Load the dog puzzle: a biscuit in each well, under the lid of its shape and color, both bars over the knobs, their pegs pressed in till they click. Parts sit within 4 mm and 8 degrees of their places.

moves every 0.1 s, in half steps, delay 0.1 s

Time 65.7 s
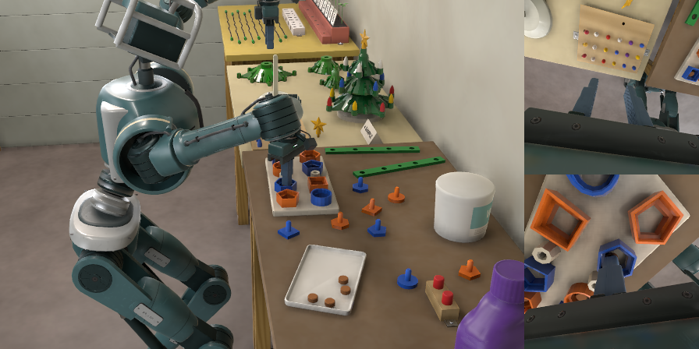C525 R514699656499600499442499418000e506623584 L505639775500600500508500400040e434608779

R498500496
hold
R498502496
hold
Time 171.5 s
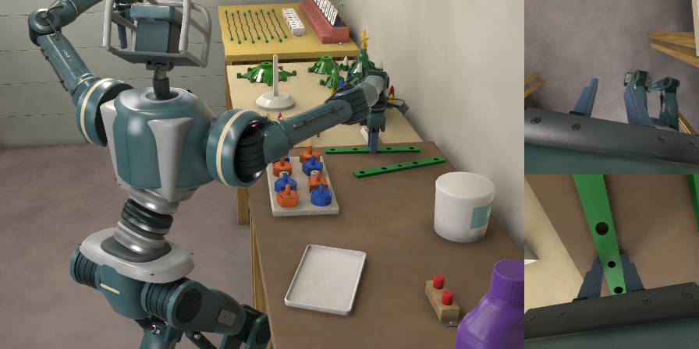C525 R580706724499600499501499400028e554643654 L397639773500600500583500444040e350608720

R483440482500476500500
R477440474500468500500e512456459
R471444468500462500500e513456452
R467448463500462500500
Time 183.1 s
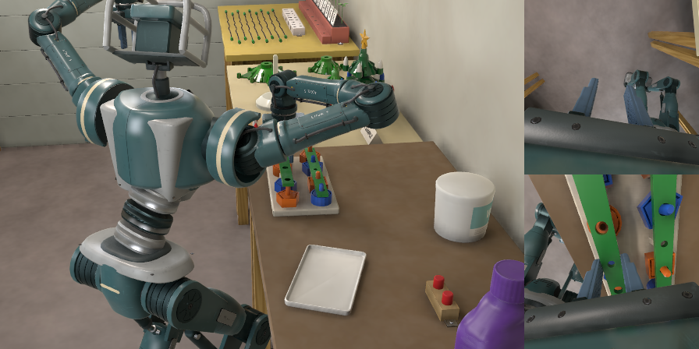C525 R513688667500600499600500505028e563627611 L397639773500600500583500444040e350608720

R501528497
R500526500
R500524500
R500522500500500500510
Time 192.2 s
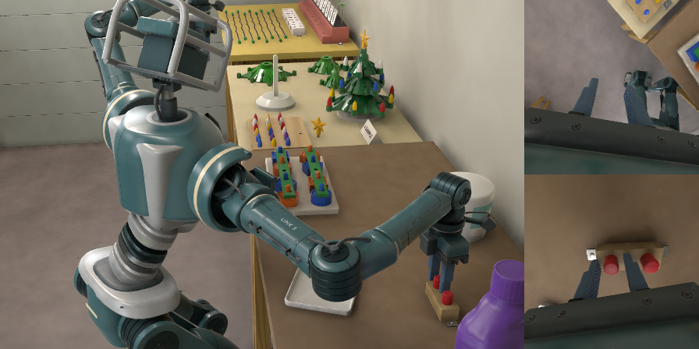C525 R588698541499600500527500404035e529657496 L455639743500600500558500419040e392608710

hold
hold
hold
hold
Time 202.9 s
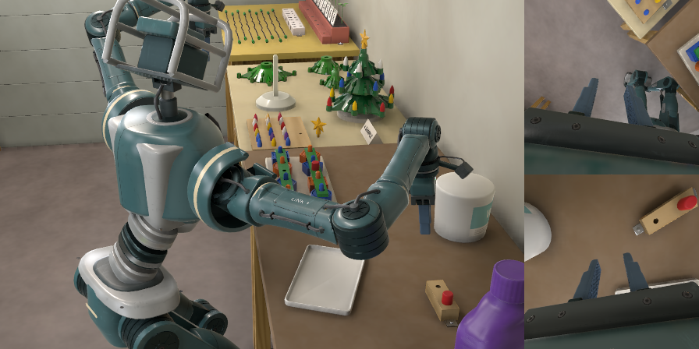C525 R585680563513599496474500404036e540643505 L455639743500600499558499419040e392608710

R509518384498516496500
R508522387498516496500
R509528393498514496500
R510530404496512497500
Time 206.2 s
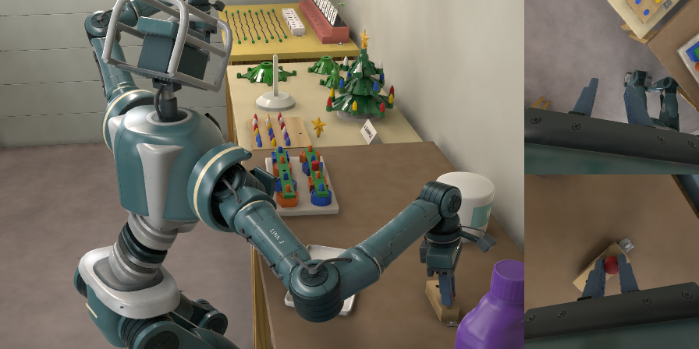C525 R590697528515598492459499409020e521665492 L455639743500600500558500419040e392608710

R483454532
R470458559502496499500
R457464582503494501500e524484512
R450472593501494502500e532478517
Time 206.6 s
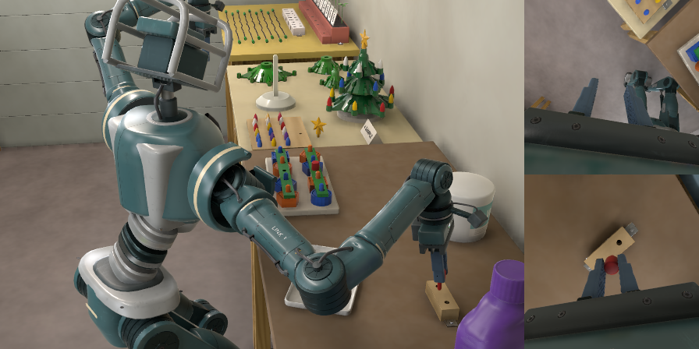C525 R585687536516598493461500408020e524662493 L455639743500600500558500419040e392608710

R447478596500494500500
R446480599500492500500
R445484602501492502500
R445486602501492502500
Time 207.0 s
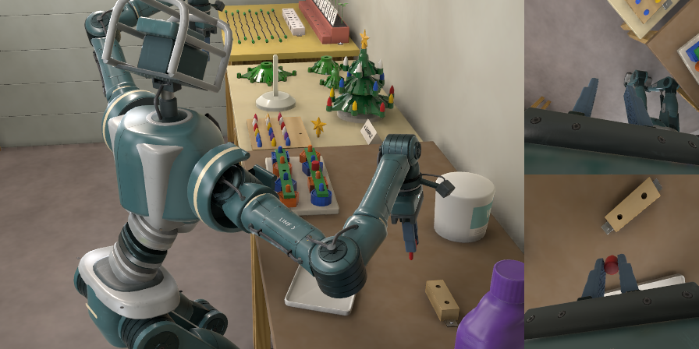C525 R574683556517598493465499406020e530656496 L455639743500600500558500419040e392608710

R445486602503492501500
R446488599503492501500
R447490601501494502500e549428562
R447490601501494502500e547422575
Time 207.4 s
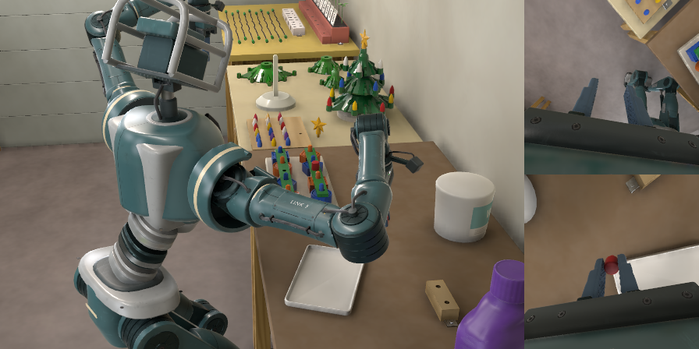C525 R563680576517598494470499404020e540644505 L455639743500600500558500419040e392608710

R445490602500492500500e544424583
R445492602503492501500e538432593
R446494603503492501500
R448494602501494502500
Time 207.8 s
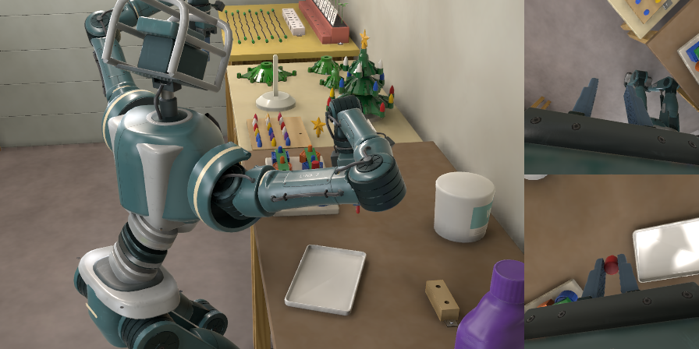C525 R551678596517598495475499403020e549629522 L455639743500600500558500419040e392608710

R446494603501494502500
R445496602501492502500e511452614
R445498602503492501500e502458614
R448498602502492499500e496466616
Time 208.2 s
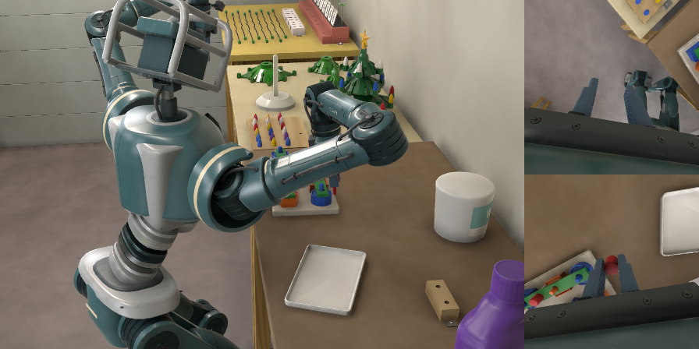C525 R540677617517598495480498402020e554618545 L455639743500600500558500419040e392608710

R448500602502492499500e490476617
R447500601500492500500e483484613
R445502602501492502500e477490610
R447506601503494501500e471496606
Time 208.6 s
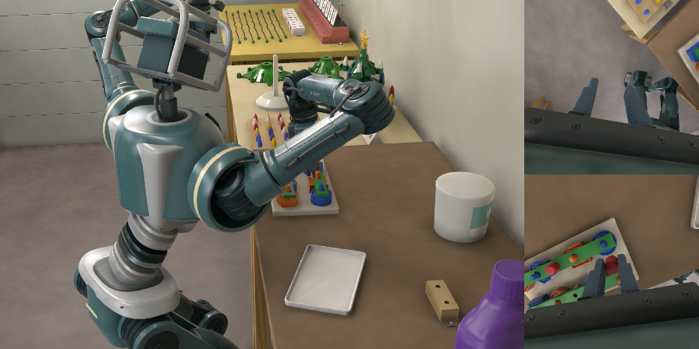C525 R529677638517598496486498401020e551612569 L455639743500600500558500419040e392608710

R447508601503494501500e464500603
R450512597502492499500
R451518592500492500500
R462526573
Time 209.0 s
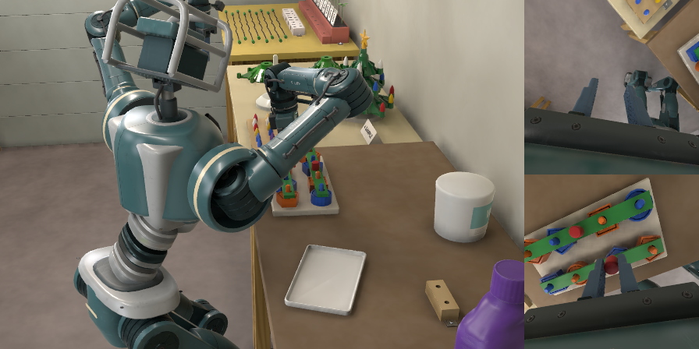C525 R517679658518598497491499400020e544612591 L455639743500600500558500419040e392608710

R477532546502498499500
R492526523
R498514508
hold
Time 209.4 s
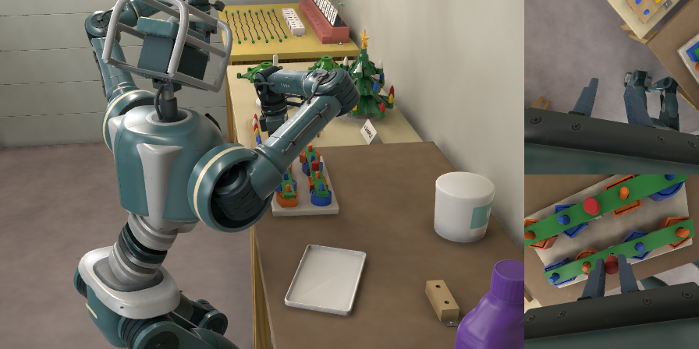C525 R513685667518598498492499400020e539616603 L455639743500600500558500419040e392608710

hold
hold
R501506497501498502500
R503512496
R503518496
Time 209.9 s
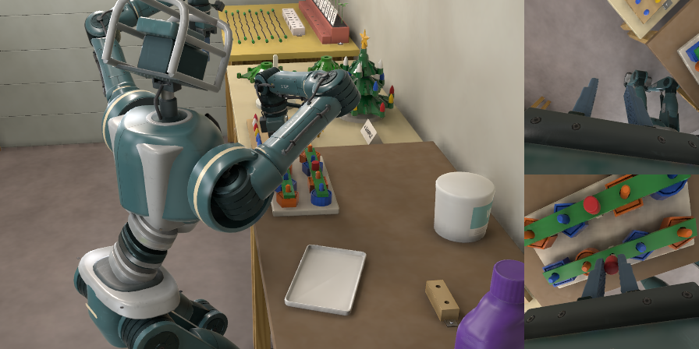C525 R513686667517599498493499400020e539616603 L455639743500600500558499419040e392608710

R500518500
R498520501499500503500
R500520500
R501526497
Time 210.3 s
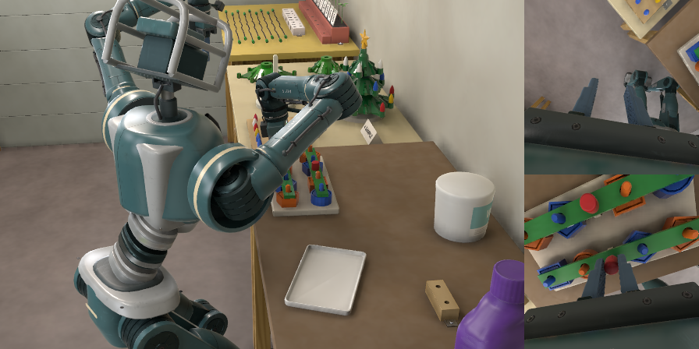C525 R513689667516599498493499400020e540618603 L455639743500600500558499419040e392608710

R503532496
R503532496
R503538496
R504546498
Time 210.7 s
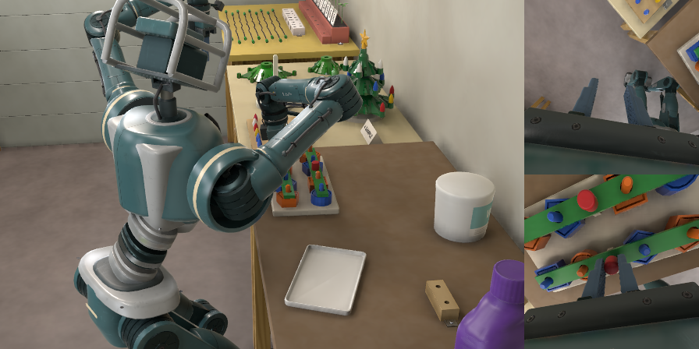C525 R513691667516599499493501400020e541619603 L454638743500600500558500419040e392608710

R504548498
R501520497
R501502497
R501498497
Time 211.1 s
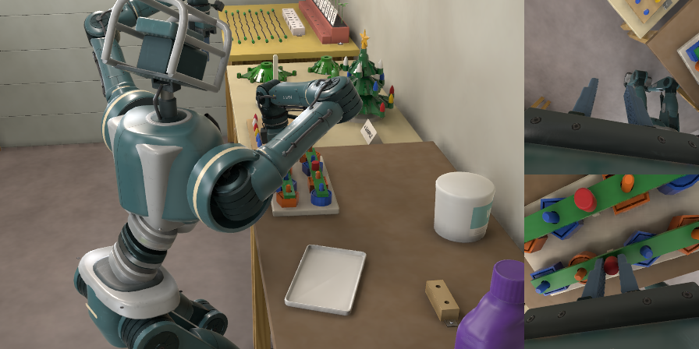C525 R513693667516599499493500400020e541621604 L455639743500600500558500419040e392608710

hold
hold
hold
R501500497500500500513
hold
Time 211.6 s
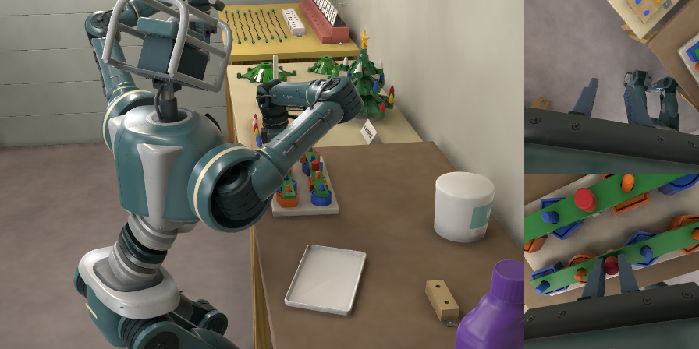C525 R513693667516599499493500400020e541621604 L455639744500600500558499419040e392608710

hold
R500496500
R500478500e494484497
R503456496
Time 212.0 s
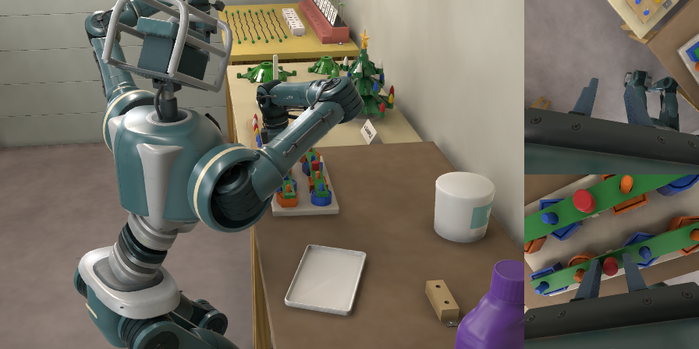C525 R513693666516599499493500400033e541620604 L455639743500600500558500419040e392608710

R511434483
R523420467
R532412454
R535416447497500499500
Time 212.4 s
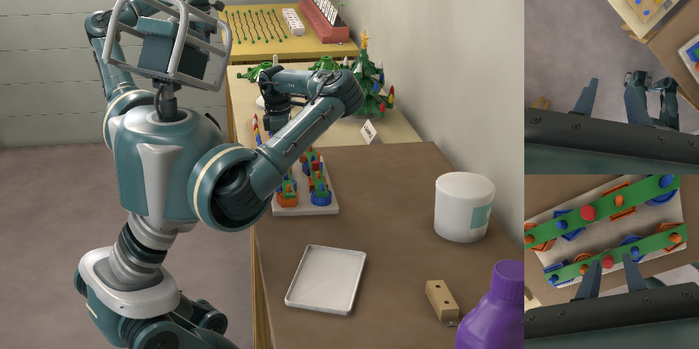C525 R515681663516599499493500400033e542614598 L455639743500600499558499419040e392608710

R534436450
R527460461
R515482476
hold
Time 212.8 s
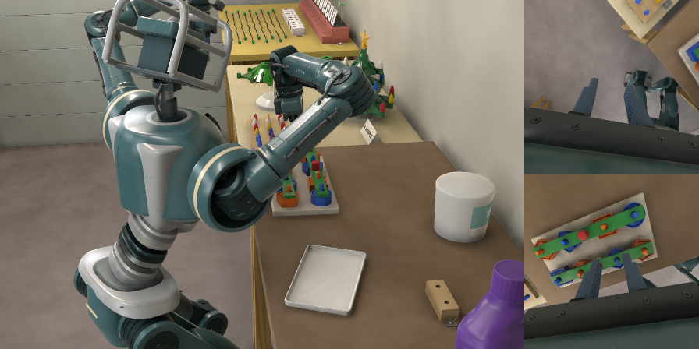C525 R522667653516599498493499400033e545610586 L455639743500600500558499419040e392608710

R500500500
R501500502
hold
hold
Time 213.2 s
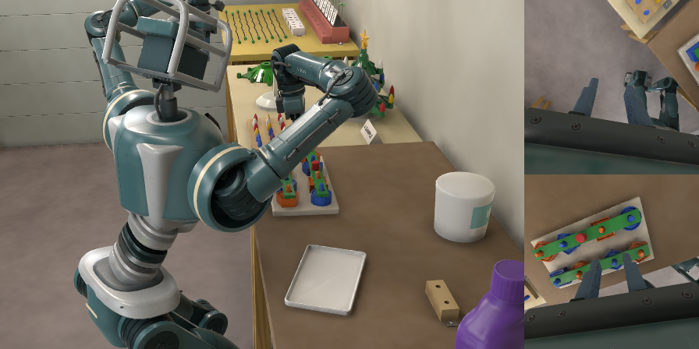C525 R523666652516599498493499400033e545609585 L455639743500600500558499419040e392608710

hold
hold
hold
hold
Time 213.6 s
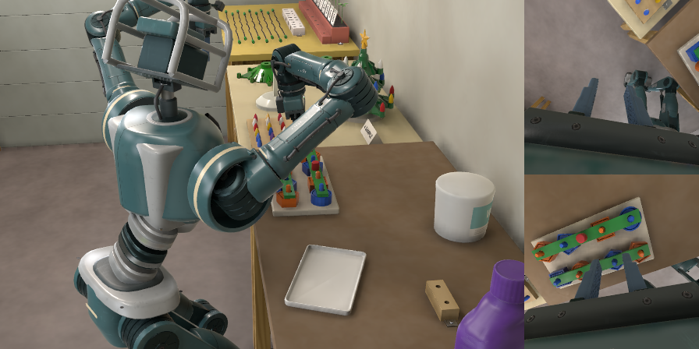C525 R523666652516599497493499400033e545609585 L455639743500600500558500419040e392608710

hold
hold
hold
hold
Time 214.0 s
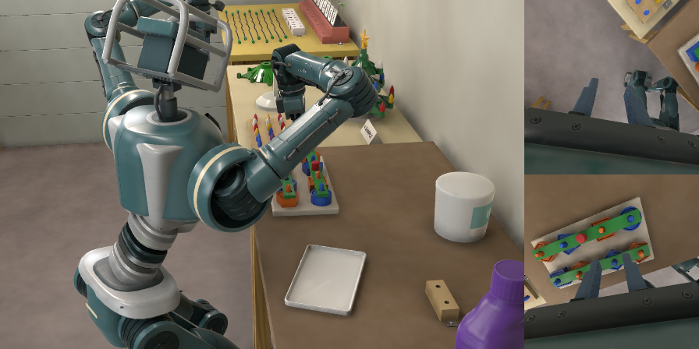C525 R523666652516599497493499400033e545609585 L455639743500600500558500419040e392608710

done
